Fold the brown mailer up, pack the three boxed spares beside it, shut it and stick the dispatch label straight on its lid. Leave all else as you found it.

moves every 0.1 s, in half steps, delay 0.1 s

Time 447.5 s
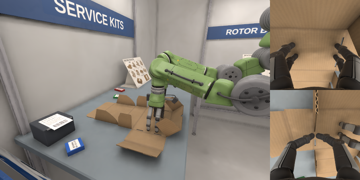C518 R534575420489599494462490408003t518492645i518510644m482567647r482433647e613531401 L525583381499600501461500408109t519562647i518437646m482441646r482565647e580529328

R443494524499500494500t500473501i500530502r500494500
R443494524499500494500t500465501i500534502
R443492524498500496500t500468500i500531501
R443492524498500496500t500478500i500521500
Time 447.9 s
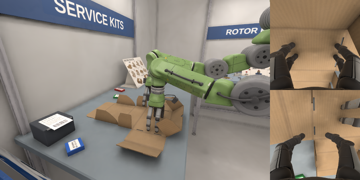C518 R522574425493599492461490408066t518459647i518541647m482574647r482426647e600524405 L525583381499600501461500408109t519562647i518437646m482441646r482565647e580529328

R447494524498500496500t500489500
R465496515
hold
Rt500499500
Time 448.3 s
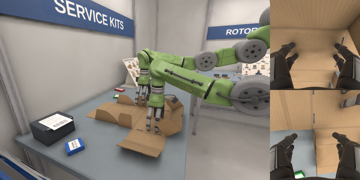C518 R514572428496599490461490408098t518443647i518557647m482574647r482426647e588515410 L525583381499600501461500408109t519562647i518437646m482441646r482565647e580529328

hold
hold
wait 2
R498504499
hold
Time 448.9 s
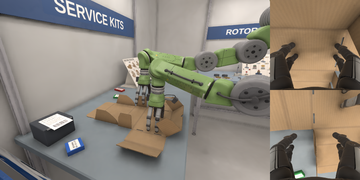C518 R514572428495599491461490408099t518442647i518557647m482574647r482426647e589515410 L525583381499600501461500408109t519562647i518437646m482441646r482565647e580529328

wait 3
Rm500498500r500501500
Rm500497500r500503500
Rm500496500r500504500
Rm500496500r500504500
Rm500496500r500504500
Rm500496500r500504500
Rm500496500r500504500
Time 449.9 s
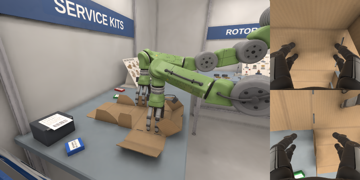C518 R514573428495599491461490408099t518442647i518557647m482567647r482433647e589515410 L525583381499600501461500408109t519562647i518437646m482441646r482565647e580529328

Rt500494500i500506500m500495500r500505500
Rm500485503r500515503
Rt500495500i500506500m500485503r500515503
Rm500485502r500515502
Rm500485501r500515501
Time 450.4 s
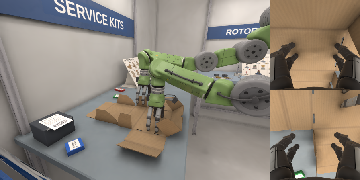C518 R514573428495599491461490408110t518437647i518562647m482555649r482445649e589515410 L525583381499600501461500408109t519562647i518437646m482441646r482565647e580529328

Rm500485500r500515500
Rm500485500r500515500
Rm500485499r500515499
Rm500485498r500515498
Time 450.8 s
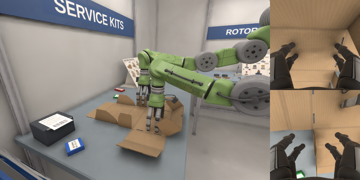C518 R514573428495599491461490408112t518436647i518564647m482537650r482463650e589515410 L525583381499600501461500408109t519562647i518437646m482441646r482565647e580529328

Rt500499500m500485497r500515497
Rt500498500m500486497r500514497
Rt500498500m500486496r500514496
Rm500486495r500514495
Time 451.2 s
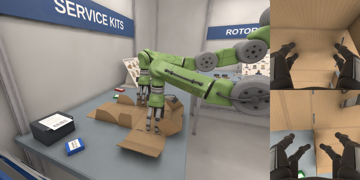C518 R514573428495599491461490408113t518435647i518564647m482519647r482480647e589515410 L525583381499600501461500408109t519562647i518437646m482441646r482565647e580529328

Rt500499500m500486495r500513495
Rm500488495r500512495
Rm500488495r500512495
Rm500487494r500513494
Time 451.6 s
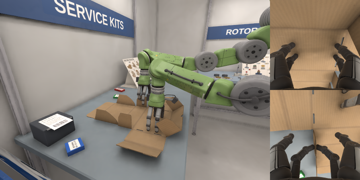C518 R514573428495599491461490408115t518433647i518564647m482507643r482492643e589515410 L525583381499600501461500408109t519562647i518437646m482441646r482565647e580529328

R500498500
R509494497501502503500
R520490492503502507500
R532488485507500514500m500488493
R540490481509500518500
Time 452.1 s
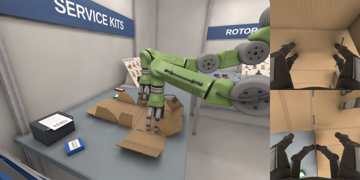C518 R516571428493599492461490409115t518433647i518564647m482507643r482492643e592518408 L525583381499600501461500408109t519562647i518437646m482441646r482565646e580529328

R547498477510500521500
R551506474510500524500
R550516473513500521500
R546524476516502516500
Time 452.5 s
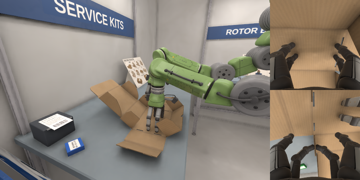C518 R525570424476597499462490408115t518433647i518564647m482507643r482492643e610531402 L525583381499600501460500408109t519562647i518437646m482441646r482565646e580529328

R542530478515502510500
R537534482511502505500
R529536486507502500500
R520536489504502498500
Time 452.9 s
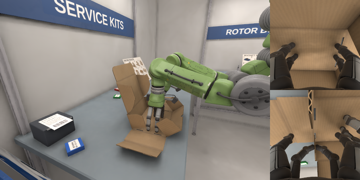C518 R534574420467594510462496408115t518433647i518564647m482506643r482492643e625539395 L525583381499600501460500408109t519562647i518437646m482441646r482565646e580529328

R510536492502502494500
R505536496501502488500
R499534497501502488500
R498536499500502490500 L506524492
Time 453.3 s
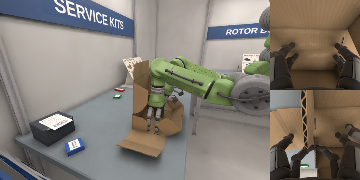C518 R536579418469594513460500408115t518433647i518564647m482506642r482493643e627540394 L525583381499600501461500408109t519562647i518437646m482441646r482565647e579529328

R498526499 L508484491501500503500
R500526500 L511438491503500507500
L506396495505500511500t500501499
L509388494505506511500i500499500m500499500r500498500
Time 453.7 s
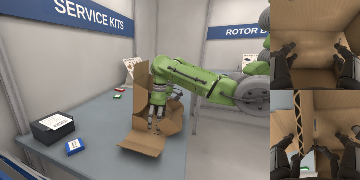C518 R536581418472595512460500408115t518433647i518564646m482506641r482493642e627540394 L526577380497600501461500408108t519561647i518438647m482438646r482564647e582529326

Ri500500501 L511394491504522515500
L513400487503544521500t500501500r500499500
L520408482498566528500
L520414477494582534500
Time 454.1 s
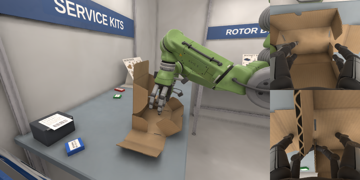C518 R536581418472595512460500408115t518433647i518564647m482506641r482493642e627540394 L529554378485599507446498416109t518563646i518437647m482438646r482563647e586522323

R501524498503500495500 L519416476486588539500
Re499502497 L511414481482588541500e531496475
L492414487477586540500e510500492
Re499502497 L469416496473582540500e490498510
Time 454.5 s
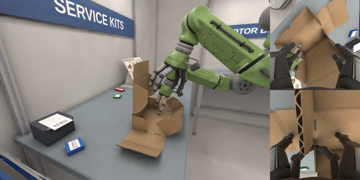C518 R536581418472595512460500408115t518433647i518564647m482506641r482493642e626540394 L532535374465592515411472463110t519563646i518437647m482438646r482563647e595520316

Re499500497 L445420506470578540500e475492522
L431432513471570539500e469484525
L417454523480544525500e457478531
L406478531492518512500e444478539
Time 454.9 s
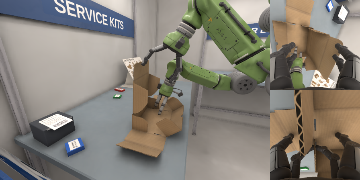C518 R536581418472595512460500408115t518433647i518564647m482506641r482493642e627540394 L522518375450584522420446524110t519563646i518437647m482437646r482563647e591518319

L399498538e437482542
Re498504499 L405506540e440486539
L441506523502500501500
L478502507
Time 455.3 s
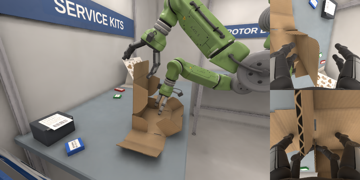C518 R536581418472595512460500408115t518433647i518564647m482506641r482493642e627539394 L502516382448583522424444533110t519563646i518437647m482437646r482563647e578513328

hold
Ri500500499
hold
hold
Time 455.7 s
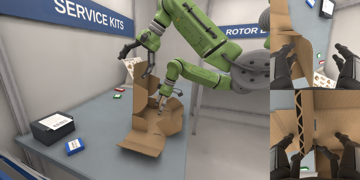C518 R536581418471595512460500408115t518433647i518564647m482506641r482493642e627539394 L499516383448582523425443533110t519563646i518437647m482437646r482563647e576512329

R501524498 L497504501
Ri500500501 L496506502
L493506503
L493504503
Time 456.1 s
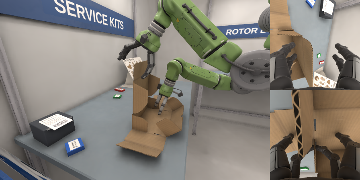C518 R536581418472595512460500408115t518433647i518564646m482506641r482493642e627539394 L499516383448582523425443532110t519563646i518437647m482437646r482563647e576513329

hold
hold
hold
Lt500488501i500510501m500512501r500489501
Lt500476503i500515502m500515502r500485502
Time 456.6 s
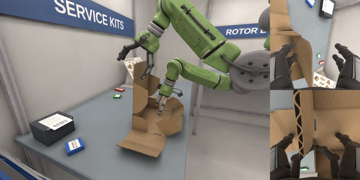C518 R536581418472595512460500408115t518433647i518564646m482506641r482493642e627539394 L498517384448582523425443532110t519563646i518437647m482438646r482563647e576513329

Lt500476503i500515502m500515502r500485502
Lt500477500i500515501m500515501r500485501
Lt500477498i500515500m500515500r500485500
Lt500479497i500515499m500515499r500485499
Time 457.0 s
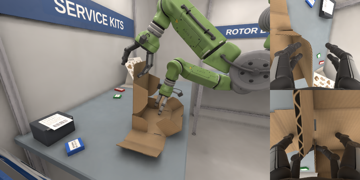C518 R536581418472595512460500408115t518433647i518564646m482506641r482493642e627539394 L498517384448582523425443532062t518533649i518455649m482456648r482544649e576513329

Lt500483498i500515498m500515498r500485498
Lt500484498i500515498m500514498r500485498
Lt500487498i500514498m500513498r500487498
Li500512498m500511498r500488498
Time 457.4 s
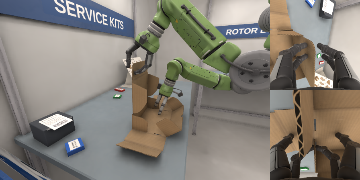C518 R536581418472595512460500408115t518433647i518564646m482506641r482493642e627539394 L498517384448582523425443532021t518510646i518473647m482474647r482526647e576513329

Lt500497499i500512498m500511499r500489498
Li500512497m500510499r500490498
Li500512496m500510498r500490498
Lt500498499i500513496m500511497r500490498
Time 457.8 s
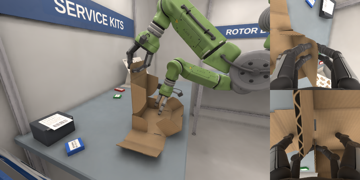C518 R536581418472595512460500408115t518433647i518564646m482506641r482493642e627539394 L498517384448582523425443532006t518506645i518484646m482484646r482513645e576513329

Lt500496498i500512495r500490497
L498498499t500493497i500512496r500491498
L498496499t500491497r500490497
Lt500490496r500489496
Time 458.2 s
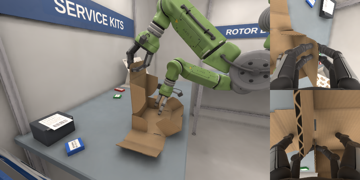C518 R536581418472595512460500408115t518433647i518564646m482506641r482493642e627539394 L498517384448582523424443532003t518506646i518487645m482487645r482507644e576513329

hold
hold
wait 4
L497498501
L496500502498500499500
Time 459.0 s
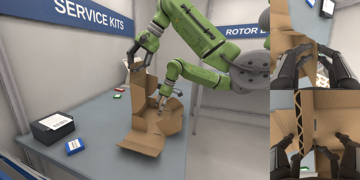C518 R536581418472595512460500408115t518433647i518564646m482506641r482493642e627539394 L498517384448582523424443532002t518505646i518486645m482486646r482505644e576513329

L489502505496500495500
L468508515497500491500
L444516525495500489500
L427534533495500489500
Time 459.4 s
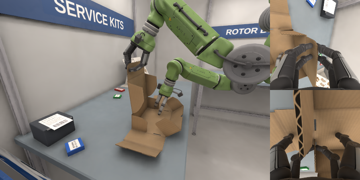C518 R536581418471595512460500409115t518433647i518564646m482506641r482493642e627539394 L494517385453586521421449534002t518505646i518487645m482486646r482505644e572509331

L420554535496500492500t500499499r500494497
L421576534497500493500t500498498r500490495
L428592531497500493500t500494496i500509497m500505499r500487493
L439606526497500493500t500488494i500506499m500502500r500487494
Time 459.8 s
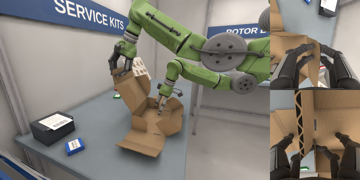C518 R536581418471595512460500409115t518433647i518564646m482506641r482493642e627539394 L478527393459590517418456536002t518509646i518492643m482491644r482509645e560503338

L451614522497500493500t500485492i500504499
L465618515497500493500t500483491r500487493
L479618510497502493500
L492616504497502493500
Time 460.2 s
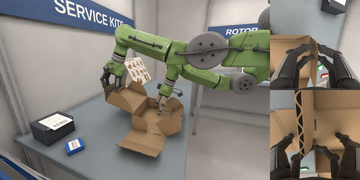C518 R536581418471595512460500408115t518433647i518564646m482506641r482493642e627539394 L468548397465592515415462537000t518505644i518491644m482490644r482506644e551501342

L500606500499500494500
L504568498501498496500t500500501r500494498
L504530498r500491496
L503508499t500500501r500489495
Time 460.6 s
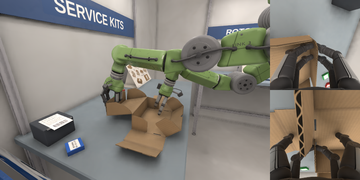C518 R536581418472595512460500408115t518433647i518564646m482506641r482493642e627539394 L467565397469594513414466537000t519506645i518490644m482489644r482506644e549503343

Lt500497499r500487493
L503500499r500490495
R503526499 L500468500501502503500t500499500i500501500m500501500r500497499
R503528499 L497432501503502507500t500501500i500499500m500499500r500501500
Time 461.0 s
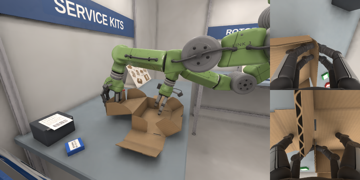C518 R536581418471595512460499408115t518433647i518564646m482506641r482493642e627539394 L467562397468594514414465537000t519507646i518491644m482490644r482507645e549503343

Rt500499500 L500410500504502508500t500502500i500499500m500498500r500501500
Rt500496499i500499501 L508404496503500507500t500502499i500498500m500497500r500501499
Rt500493498i500499502 L520402492502500504500t500502499i500497500m500497500r500501499
Rt501491497i500498502 L527404485t500507500i500492501m500493501r500506500
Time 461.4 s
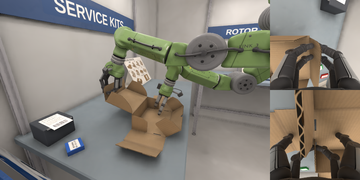C518 R536581418471595512460499408118t518431646i518564646m482506641r482493642e627539394 L468544397463591516416459536004t519509646i518489644m482488644r482509645e551502342

Rt500499500i500497503 L524414461t500514500i500483502m500487501r500513501
Rt500505501 L517430436498498499500t500518501i500479503m500482502r500518502
L518452418501492498500t500514500m500485501r500516501e517500458
Re497502498 L526470412505484496500t500508500i500492501m500492501r500510501
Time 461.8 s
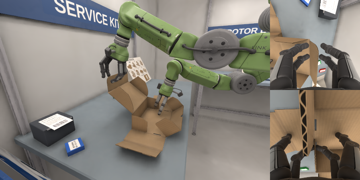C518 R536581418471595511460498408119t519430646i518564648m482506641r482493642e627539394 L473527387462591517416458535037t519525647i518472646m482474646r482523646e554501338

L544496421513470492500i500499500m500498500
L563520436518454488500i500502500
L576532453522442489500r500501500
L585542464523436487500
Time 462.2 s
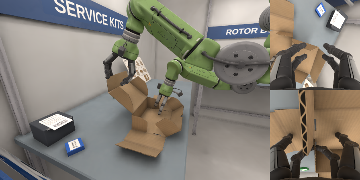C518 R536581418471595511460498408117t518432646i518564648m482506641r482493642e627539395 L486528371461590517408460501045t519530646i518469647m482469646r482530647e566512326

L589548466526434486500
L589548466527432485500
L589548466527432485500
L586550469527434485500
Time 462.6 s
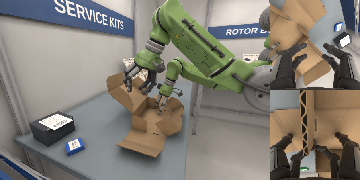C518 R536581418471595511460498408117t518432646i518564648m482506641r482493642e627539395 L506537363461590517418474450045t519530646i518470647m482469646r482530647e582525318

L578558474528436488500
L567566480528436488500
L542574492528442490500
R501530498506500492500 L521580502525450495500
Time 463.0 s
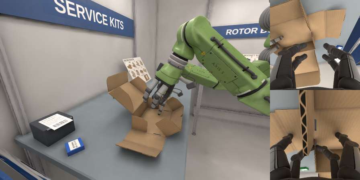C518 R536581418471595511460498408117t518432646i518564648m482506641r482493642e627539395 L519548359459590518444491417045t519530646i518470647m482469646r482530647e593535311

R500530500501500484500 L507580505516470498500
R498532499497500476500 L501574506506490499500
R497532501496500471500 L498564503
R497532501496500471500 L497552501
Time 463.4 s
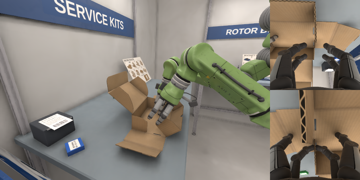C518 R536581418480598507460499408116t518432646i518564648m482506641r482493642e622537396 L521564360457588519460500408045t519530646i518470647m482469646r482530647e600543306

R501532498497500479500 L498532499
R504530498
hold
hold
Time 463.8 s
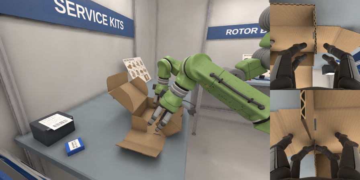C518 R535582419489599503460498409116t518432646i518564648m482506641r482493642e615534398 L521569360457588519460500408045t519530646i518470647m482469646r482530647e602545304

Lt500487501i500507501r500501500
Lt500488501i500513497
Lt500487501i500514497
Lt500485498i500514496
Li500511497
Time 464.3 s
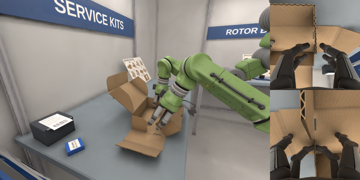C518 R535582419489599503460498409116t518432646i518564648m482506641r482493642e615534398 L521569360457588519460500408019t519517648i518482644m482469646r482531647e602545304

Li500510497
Li500510497
Li500509498
Lt500498500i500509498
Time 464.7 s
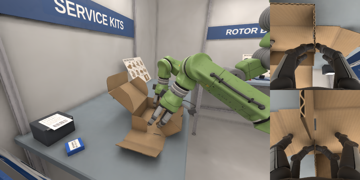C518 R535582419489599503459498409116t518432646i518564648m482506641r482493642e615534398 L521569360457588519460500408000t519507646i518491642m482469646r482531647e602545304

Lt500496499i500509497
Lt500493498i500509496
Lt500491497
Lt499489496
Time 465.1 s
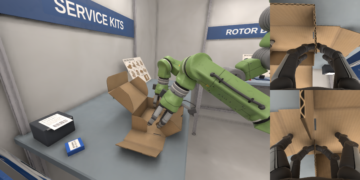C518 R535582419489599503459498409116t518432646i518564648m482506641r482493642e615534398 L521569360457588519460500408000t519508647i518494643m482469646r482531647e602545304

Lt499489495
L499502502
hold
hold
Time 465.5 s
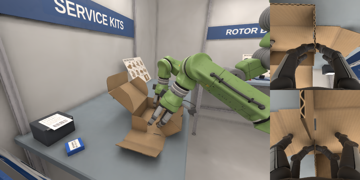C518 R535582419489599503459498409116t518432646i518564648m482506641r482493642e615534398 L521569360457588519460500408000t518506646i518492643m482469646r482531647e602545305

hold
L490514508
L483528515498498496500
L477538516493498486500
L471542514490500476500
